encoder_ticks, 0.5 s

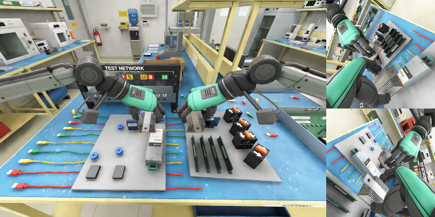R joints 94 62 -75 120 100 -59 -40, 466 -103 152, 34 0 -94, 0 100 1, 50, tips 15 13 124, 23 79 126, 7 79 125, -10 42 56, -22 42 50. L joints 102 54 -86 118 98 -54 -34, 470 54 146, 33 -2 -94, 1 100 -1, 50, tips 15 -14 124, 24 -79 126, 6 -79 125, -10 -43 56, -22 -41 51. Torso joints 220. Base. Camera 159 2 432, 79 0 -62, 0 -100 0
3112,2754,1199,3411,3180,1373,1595,50,15,13,124,23,79,126,7,79,125,-10,42,56,-22,42,50,3214,2664,1073,3386,3162,1437,1662,50,15,-14,124,24,-79,126,6,-79,125,-10,-43,56,-22,-41,51,220,0,0,2048

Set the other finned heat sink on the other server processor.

3111,2755,1200,3409,3183,1373,1592,36,17,40,119,23,64,123,6,65,122,-10,42,56,-21,41,51,3215,2661,1073,3384,3162,1436,1664,35,17,-41,119,22,-66,124,6,-64,121,-10,-42,56,-21,-41,52,220,0,-121,2048
